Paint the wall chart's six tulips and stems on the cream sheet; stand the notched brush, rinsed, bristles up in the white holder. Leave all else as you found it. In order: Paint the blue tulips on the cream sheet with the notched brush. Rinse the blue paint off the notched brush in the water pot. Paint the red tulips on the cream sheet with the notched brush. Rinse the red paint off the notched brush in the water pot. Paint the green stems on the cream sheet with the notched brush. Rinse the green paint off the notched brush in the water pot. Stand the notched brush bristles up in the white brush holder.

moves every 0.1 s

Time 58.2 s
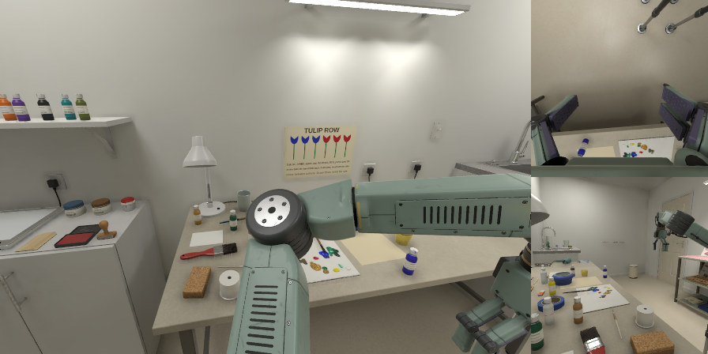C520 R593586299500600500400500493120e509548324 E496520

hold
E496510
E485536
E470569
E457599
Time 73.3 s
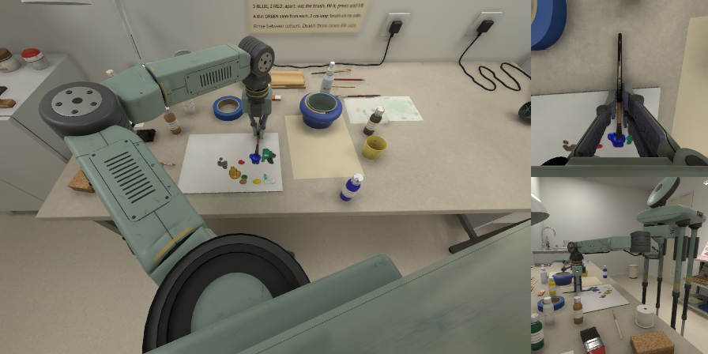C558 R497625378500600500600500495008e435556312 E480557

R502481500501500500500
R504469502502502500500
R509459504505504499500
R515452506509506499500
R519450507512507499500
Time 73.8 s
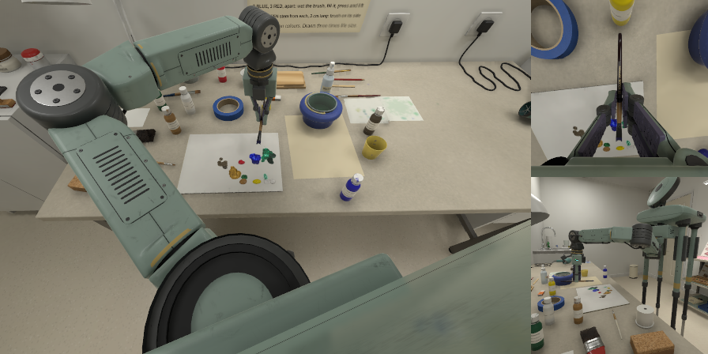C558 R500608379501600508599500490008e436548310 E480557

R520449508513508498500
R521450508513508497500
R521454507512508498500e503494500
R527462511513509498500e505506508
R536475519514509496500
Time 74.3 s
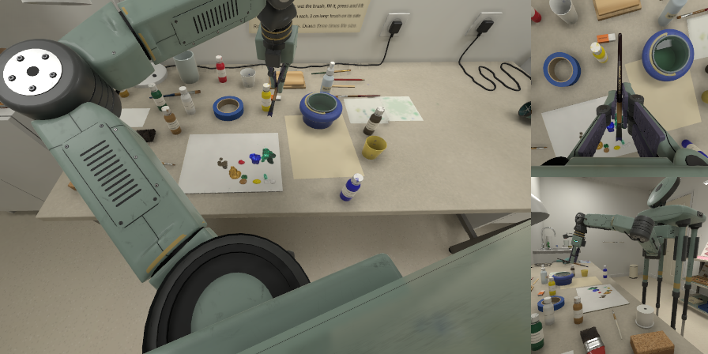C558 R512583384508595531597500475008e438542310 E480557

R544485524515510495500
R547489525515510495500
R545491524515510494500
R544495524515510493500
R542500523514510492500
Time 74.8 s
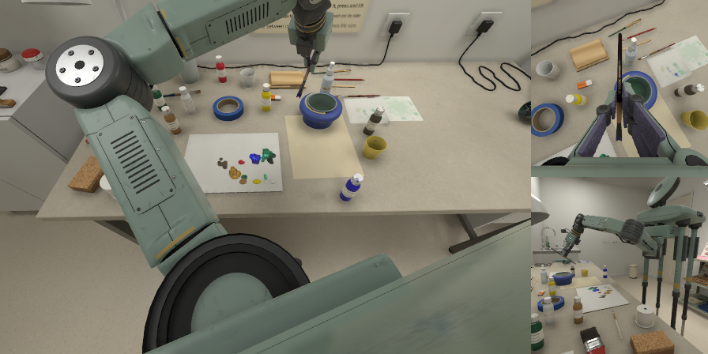C558 R536576397524582552591500458008e446545318 E480557

R542503522514510492500
R540507520514510492500
R537510519513510492500
R528515514510507493500
R514521507505504496500
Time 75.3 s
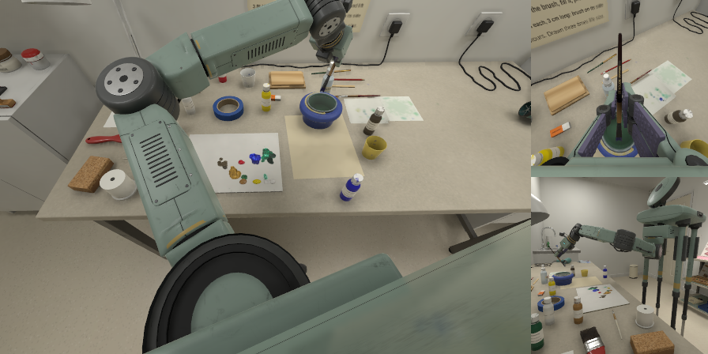C558 R555580407543565563582500443008e451555324 E480557

R504519502
R500510500
hold
hold
hold
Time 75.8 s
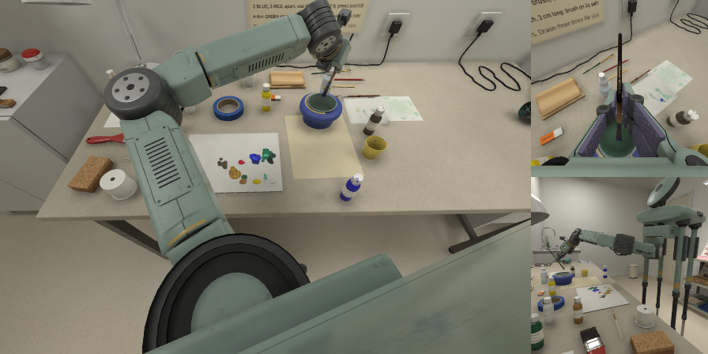C558 R557585407545563563582500442008e451559325 E480557

R500515501
R500530502
R500537502
R500531501
R500519499
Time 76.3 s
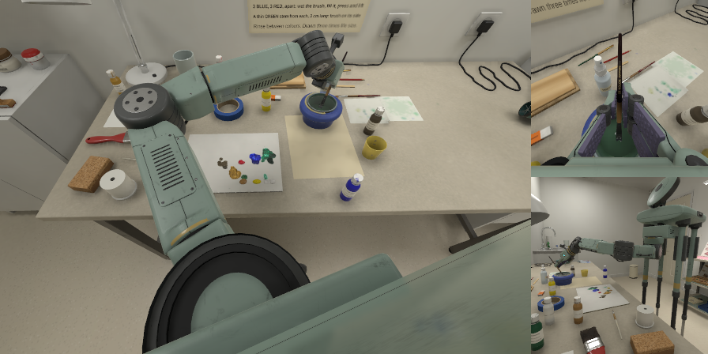C558 R557599408545563563582500442008e450566326 E480557

R500504499
R500487500
R500472500
R500464500
R499462498
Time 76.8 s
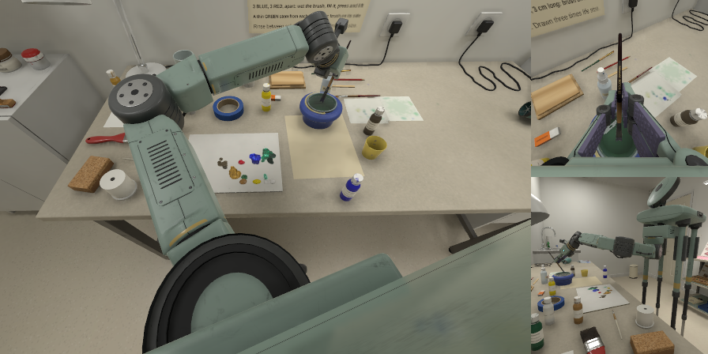C558 R557588408545563563582500442008e451562325 E480557

R492471490500505500500
R484480480500511500500
R477488471500516500500
R472493464500519500500
R470496462499520501500
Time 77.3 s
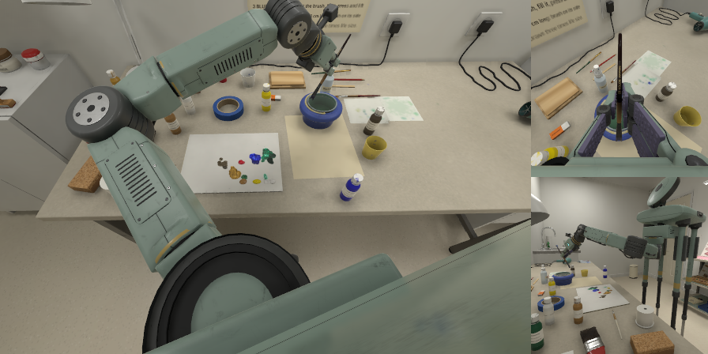C558 R546579394558563551565500424008e438561316 E480557

R470497461499520501500
R469499461499520500500
R468501460499521500500
R468505460499521501500
R470510460499520501500
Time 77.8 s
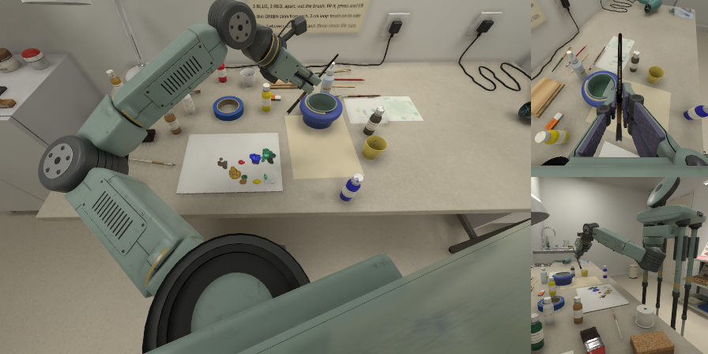C558 R529580373572564527534501406008e424574302 E480557

R471518462499520501500
R472526463499521501500
R472529465499521501500
R472530465499520501500
R472531465499520501500
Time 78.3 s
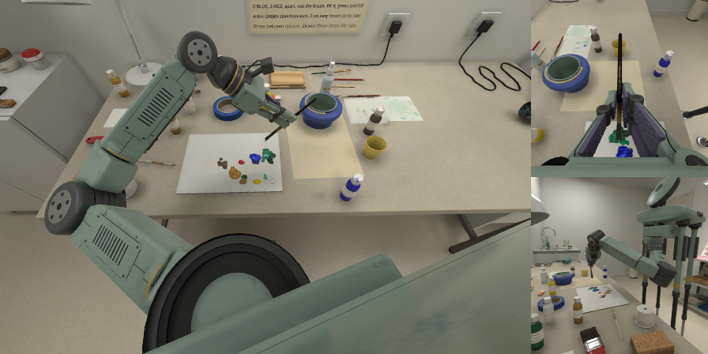C558 R514593354576565499499500400008e419590290 E480557

R475531469500518501500
R484530481500512501500
R493527491
R498517497499502501500
hold
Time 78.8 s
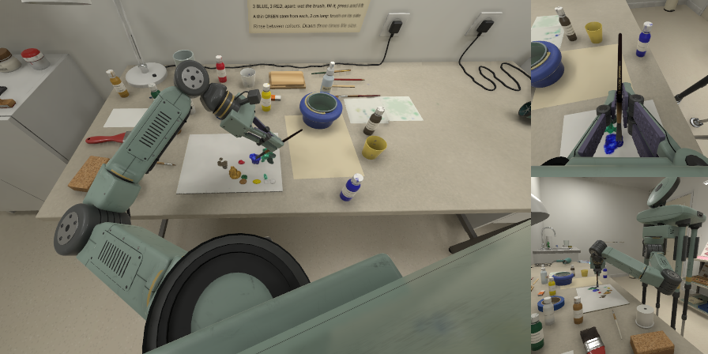C558 R508605346575565488484500401008e418600283 E480557

hold
hold
R499508499
R497514498
R498514498
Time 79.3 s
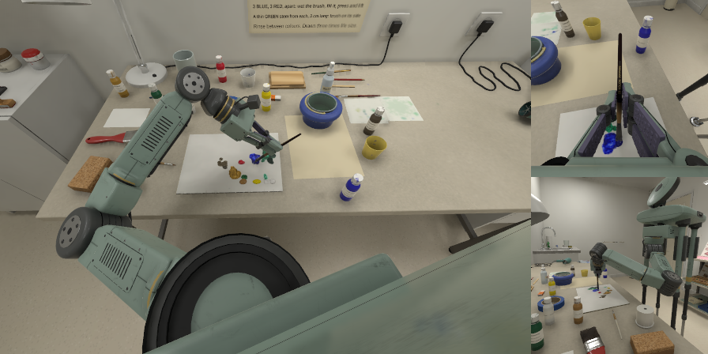C558 R508609346575565488484500401008e418602282 E480557

R499510499
R502505498
R504502496
R505500498
R505500502
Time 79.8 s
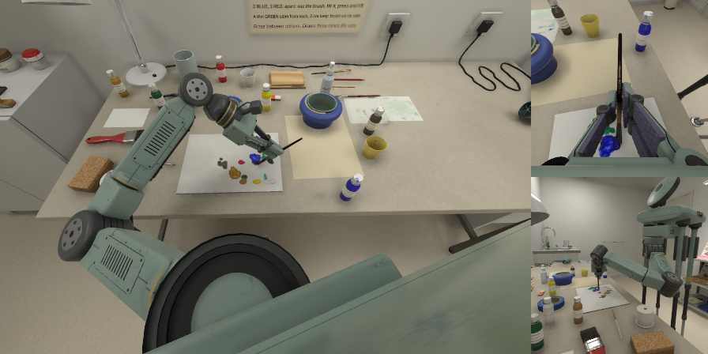C558 R509611345574566488484500401008e418604281 E480557

R502500505
R498500505
R495500502
R495500498
R498500495
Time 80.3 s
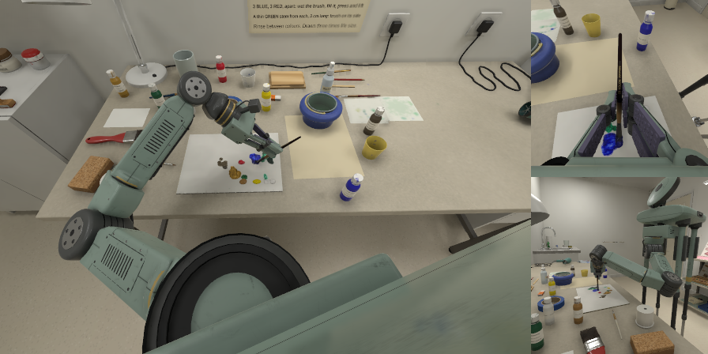C558 R508611346574566488484500401008e419603282 E480557

R502500495
R505500498
R505500502
R502500505
R498500506
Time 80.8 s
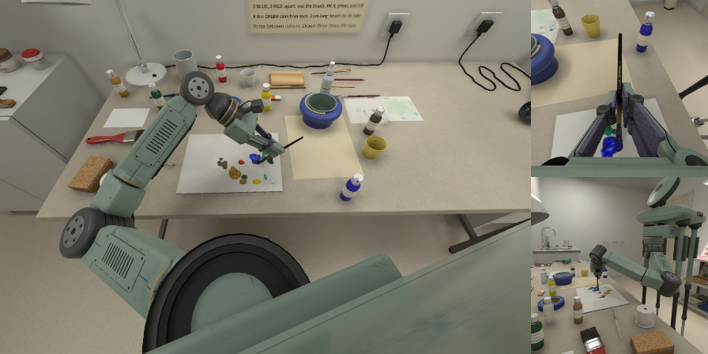C558 R509611346574566488484500401008e419603282 E480557

R495500502
R495500497
R498500495
R502500495
R505500498
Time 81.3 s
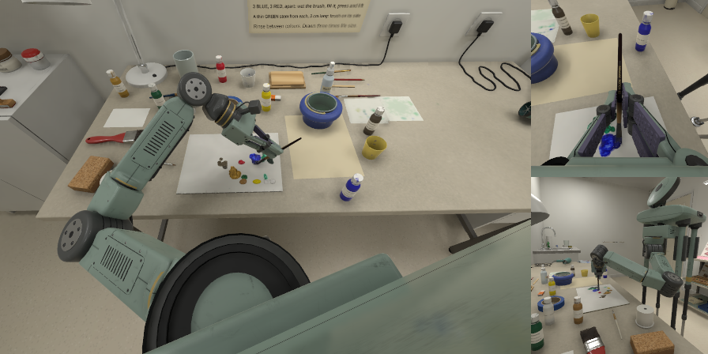C558 R509611345574566488484500401008e418604281 E480557

R505500502
R502500505
R498500506
R495500502
R495499498
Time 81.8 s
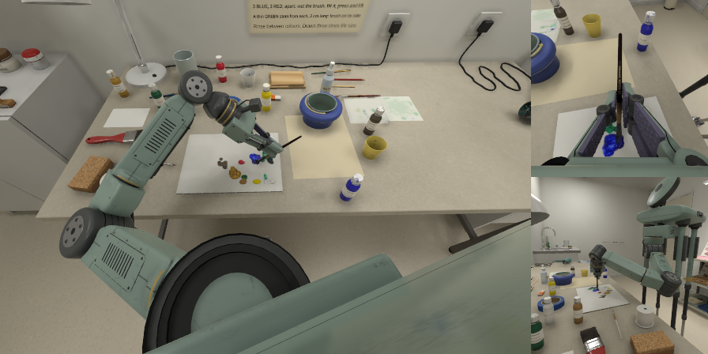C558 R508611346574566488484500401008e419603282 E480557

R496491497
R499481499
R503476499500503500500
R506476499500507501500
R510483498501512501500
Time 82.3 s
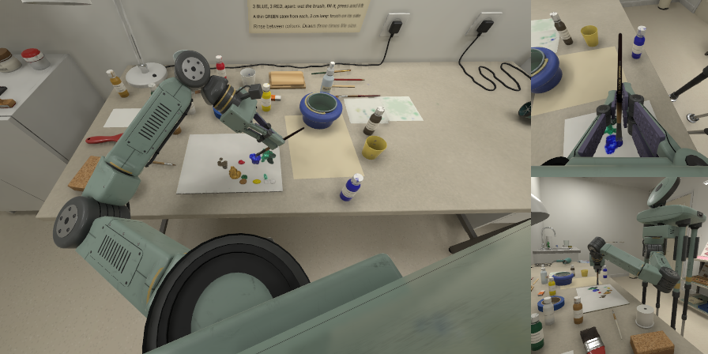C558 R509600346573567483477500403008e419598286 E480557

R514490497501517501500
R516494497500519501500
R515494497500520501500
R514494497501520501500
R513495497501519502500
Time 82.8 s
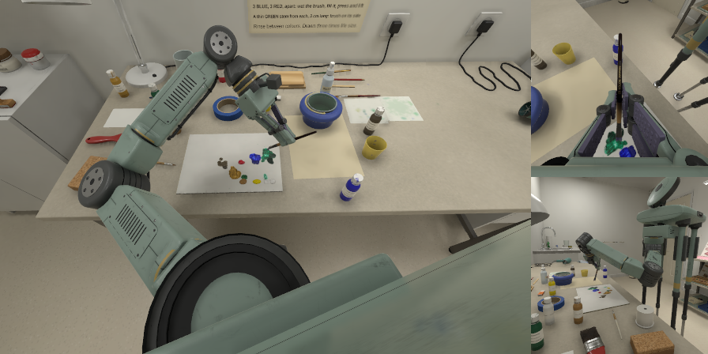C558 R517597344561568460445500417008e427591302 E480557

R513497498501519502500
R513498498501519501500e517477524
R512500498501520501500e514465521
R511501499501519501500e516462520
R510503499502519501500e518466519
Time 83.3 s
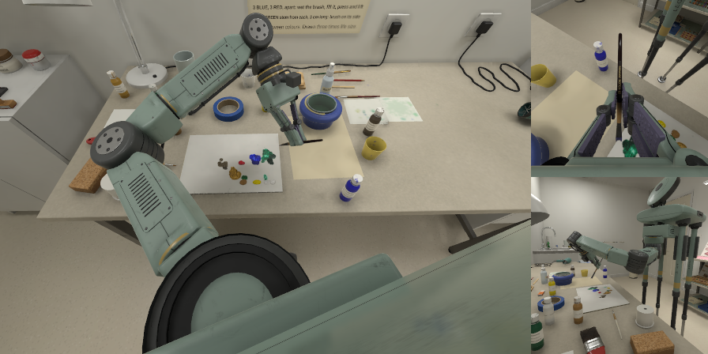C558 R524598343541570442419500442008e436579315 E480557

R509506500502518501500
R508508500502519501500
R508507501502519501500
R508509501502520501500
R508509502501519501500e524442510
